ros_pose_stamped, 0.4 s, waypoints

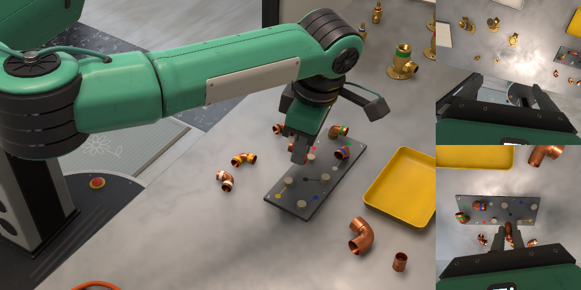R 652 21 59, -12 -1 -99, 11 -99 0, 16. L 602 374 245, 0 0 -100, 0 -100 0, 110. Camera 904 -583 688, -41 60 -69, 85 52 -5
right_pose: {position: {x: 0.6518, y: 0.0206, z: 0.0586}, orientation: {x: 0.996, y: 0.057, z: -0.062, w: 0.002}}
right_gripper: {position: 0.0162}
left_pose: {position: {x: 0.6025, y: 0.3742, z: 0.2449}, orientation: {x: 1.000, y: 0.000, z: -0.001, w: 0.001}}
left_gripper: {position: 0.1100}

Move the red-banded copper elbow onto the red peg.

right_pose: {position: {x: 0.6542, y: 0.0378, z: 0.0568}, orientation: {x: 0.947, y: -0.309, z: -0.087, w: -0.032}}
right_gripper: {position: 0.0003}
left_pose: {position: {x: 0.6023, y: 0.3743, z: 0.2451}, orientation: {x: 1.000, y: 0.000, z: -0.001, w: 0.000}}
